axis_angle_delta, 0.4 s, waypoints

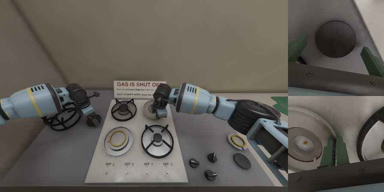R 521 -86 39, 6 0 -100, -98 -20 -5, 5. L 516 318 39, 1 0 -100, -74 -68 0, 107. Base. Head 0 44. Camera 168 0 554, 73 0 -69, 0 -100 0

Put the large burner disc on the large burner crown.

right position: 0.0 0.0 -1.7; rotation: -0.91 0.25 -0.33 0.1; gripper: 2.0
left position: 0.0 0.1 -2.5; rotation: 0.20 -0.90 0.39 0.1; gripper: 7.2
base: 0.0 0.0 0.0
